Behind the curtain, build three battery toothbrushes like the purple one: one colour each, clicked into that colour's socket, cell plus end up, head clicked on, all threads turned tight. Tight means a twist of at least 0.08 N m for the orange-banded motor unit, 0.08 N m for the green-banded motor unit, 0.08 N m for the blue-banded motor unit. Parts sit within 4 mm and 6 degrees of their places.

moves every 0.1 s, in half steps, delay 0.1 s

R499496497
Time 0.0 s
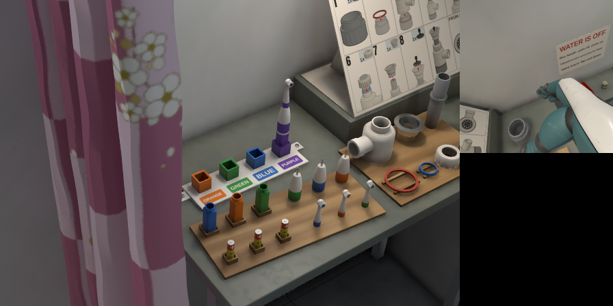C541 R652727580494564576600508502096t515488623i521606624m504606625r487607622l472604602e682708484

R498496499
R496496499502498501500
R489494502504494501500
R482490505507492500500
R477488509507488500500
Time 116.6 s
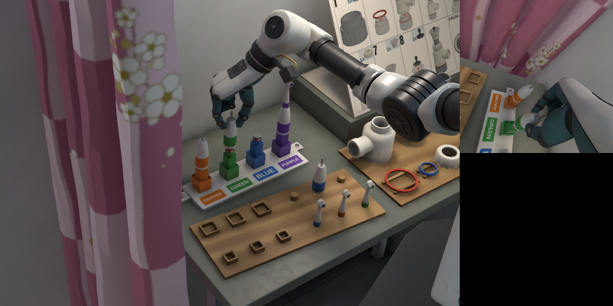C541 R505742550501600500402501480008t516530624i516561625m507545562r490542556l478541551e583693503

R501504496501498498500
R501510496
R501514496
R501514498
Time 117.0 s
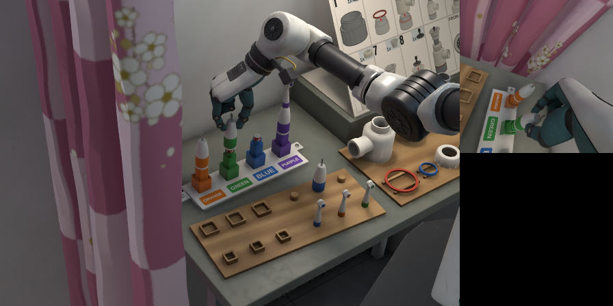C541 R505744550502600500402502479008t516530624i516561625m507545562r490542556l478541551e582692503

R501514498
R502512497
R501506496
hold
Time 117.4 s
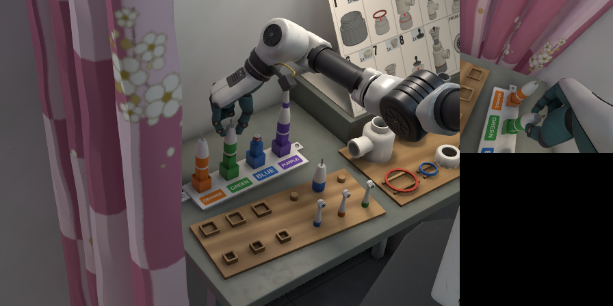C541 R505747550502600500402502479008t516530624i516561625m507545562r490542556l478541551e582692503

hold
hold
Rm500500501r500500501
Rt500500499i500500499m500500502l500500501
Rt499495500i500505500r500499502l500499502
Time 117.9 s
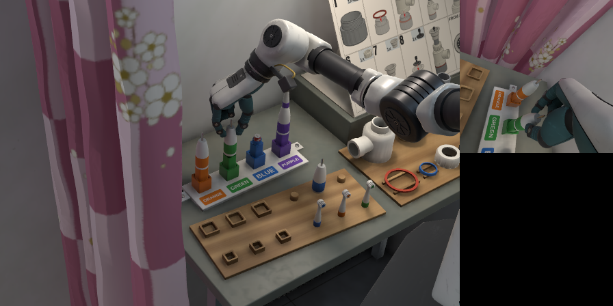C541 R505747550501600500402502479009t516529624i516561625m507545563r490542557l478541551e582692503

Rt496496500i503504500m500500502r500499502
Rt491500500i509501500m500500502r500499503l501499502
Rt487504500i512496500m500499502l501500502
R502496497t488507500i511494500m500500502
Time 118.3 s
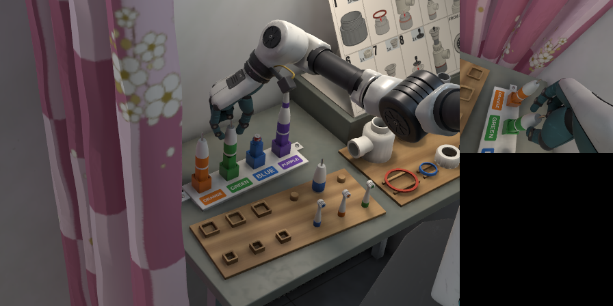C541 R505748550502600500402502479013t509526624i523564625m507545565r490541560l478540554e581692503

Rt496508500i505493500m500500502r500500501l500500501
Rt504510500i498490499r500500501l500500501
Rt509512499i493488497
Rt512508499m500500501r500500501
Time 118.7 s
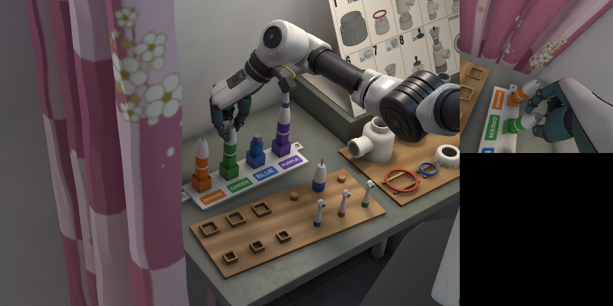C541 R505748550502600500402502479001t503534624i529555625m507545568r490541561l478540555e582693503

hold
Ri495492496
Rt511509498i495492496
Rt511510497i494491495l501500501
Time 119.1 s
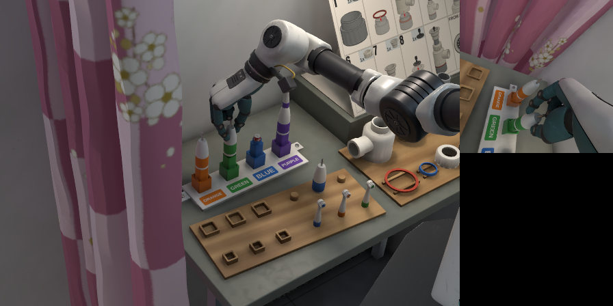C541 R505748550502600500402502479004t505532625i526556625m507545568r490541562l478540555e582692503

Rt512511497i494491496
Rt512512496
Ri496489496
Rt509514496m500500501
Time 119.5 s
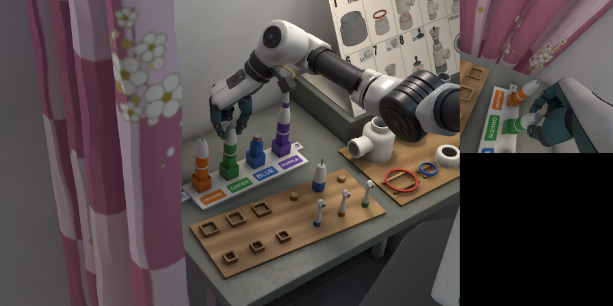C541 R505748550502600500402502479008t512529625i520560625m507545568r490541562l479540556e582692503

Rt504501500i497501500r500500501
Rt502499499i498503499
Rt502497499i499505499
Rt500497499i501503499
